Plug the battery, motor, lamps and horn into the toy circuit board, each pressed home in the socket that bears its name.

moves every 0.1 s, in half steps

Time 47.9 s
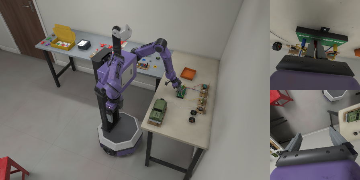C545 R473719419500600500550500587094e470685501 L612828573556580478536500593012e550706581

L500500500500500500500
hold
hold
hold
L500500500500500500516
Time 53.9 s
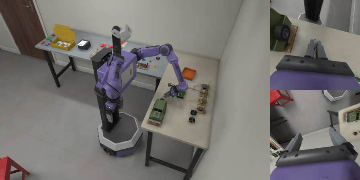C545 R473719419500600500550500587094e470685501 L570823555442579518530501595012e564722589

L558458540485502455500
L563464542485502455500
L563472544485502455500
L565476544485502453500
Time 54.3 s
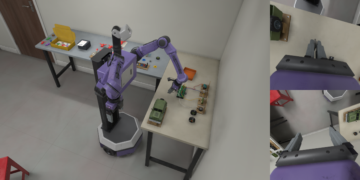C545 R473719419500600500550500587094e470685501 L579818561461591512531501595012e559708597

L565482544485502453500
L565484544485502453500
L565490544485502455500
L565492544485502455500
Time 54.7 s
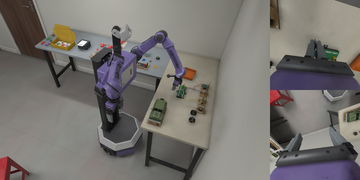C545 R473719419500600500550500587094e470685501 L591815569489599503533501594012e553700604

L565498544485502455500
L565500542483502453500
L565506542483502453500
L564510540483502453500
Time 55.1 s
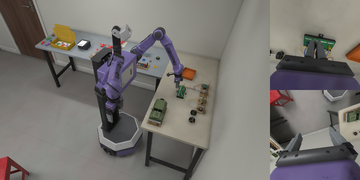C545 R473719419500600500550500587094e470685501 L601815576514599493534501594012e549696609

L566516537485502453500
L564520534485500453500
L557528526485500453500
L548532519485500455500
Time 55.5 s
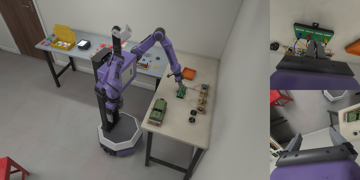C545 R473719419500600500550500587094e470685501 L611819581539591485535500594012e549696606

L533530511486502457500
L521524506488502463500e509532411
L510516503491502473500
hold
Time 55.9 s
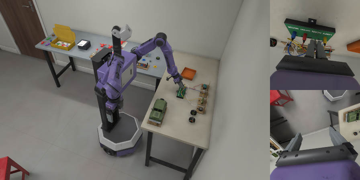C545 R473719419500600500550500587094e470685501 L615822582554581479536500593012e551701593

hold
L500500500
hold
hold
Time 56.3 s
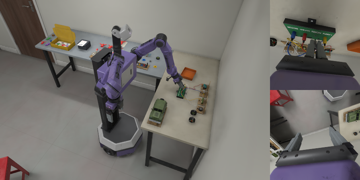C545 R473719419500600500550500587094e470685501 L615823582556580479536500593012e551702591

hold
L498506498
L498512498
L498518498
L500520498
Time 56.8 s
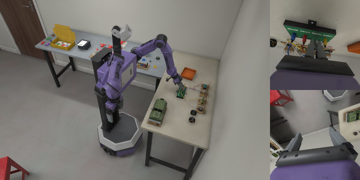C545 R473719419500600500550500587094e470685501 L615825582556580479536500593012e552703590

L500520500
L500518500
L500518500
L500520500
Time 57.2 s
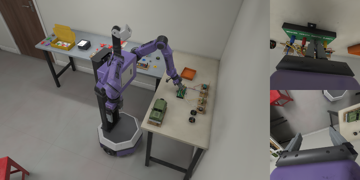C545 R472719419500600500550500587094e470685501 L615827582557579478536499593012e553705589

L500522500
L500524500
L500522500
L500518500500500504500
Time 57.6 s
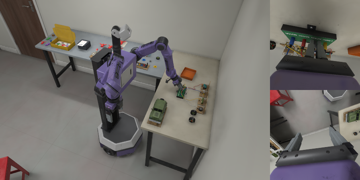C545 R472719419500600500550500587094e470685501 L615828582558579478536499593012e554707587

hold
L500516500
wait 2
L500506500
L500498500
L500496500
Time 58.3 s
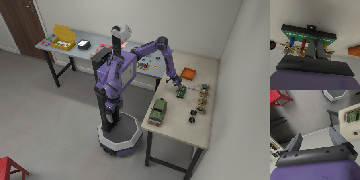C545 R472719419500600500550500587094e470685501 L615828582557579478536500593012e554707588

hold
hold
hold
L500496500500500500520
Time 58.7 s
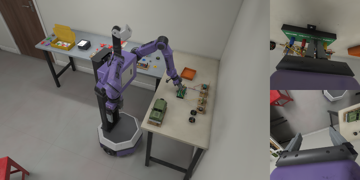C545 R473719419500600500550500587094e470685501 L615828582556580479536500593012e554706589

hold
hold
L498500500
Le496504484
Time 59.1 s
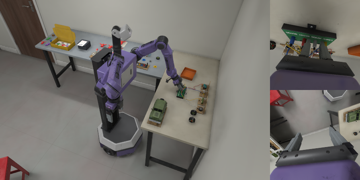C545 R473719419500600500550500587094e470685501 L615828582556580479536500593032e554706589

Le488510459
Le479518434
Le473526418
Le469532411
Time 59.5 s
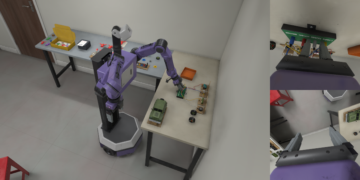C545 R473719419500600500550500587094e470685501 L615828582556580479536500593032e551708581

Le464540409
L492492503e465526431
L475474509500500504500
L454450519503500508500
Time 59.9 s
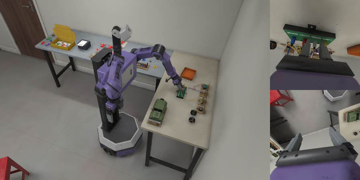C545 R473719419500600500550500587094e470685501 L614827582555580479536500593032e546712569

L434426527503500512500
L421412532505500514500
L415402533506500516500
L415402531506500517500e404386621
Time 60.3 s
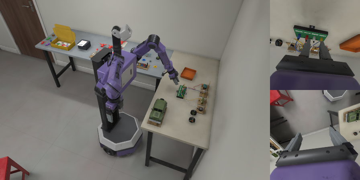C545 R473719419500600500550500587094e470685501 L602814587550584481536500593032e535696577

L424408526506500516500e403402627
L436422523505502514500e404432584
L453440517505502512500e417464529
L469458513505500512500e436488488
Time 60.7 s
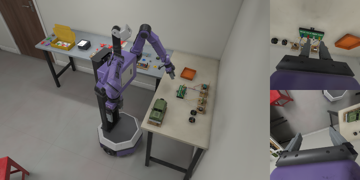C545 R473719420500600500550500587094e470685501 L590799591543589483536500593032e519683592

L483478508
hold
hold
hold
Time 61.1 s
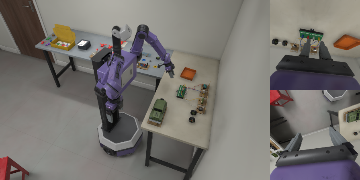C545 R473719419500600500550500587094e470685501 L589797592540590485536500593032e514683590

hold
hold
hold
hold
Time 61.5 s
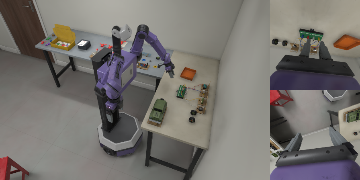C545 R473719419500600500550500587094e470685501 L589797592540590485536500593032e514683590

L500500500
hold
hold
hold
hold
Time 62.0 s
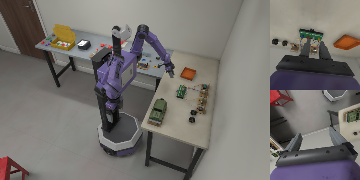C545 R473719419500600500550500587094e470685501 L589797592540590485536500593032e514683590

hold
hold
hold
hold
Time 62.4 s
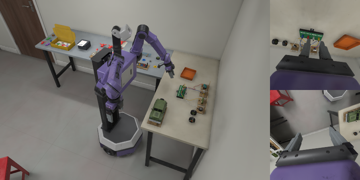C545 R473719419500600500550500587094e470685501 L589797592540590485536500593032e514683590

done
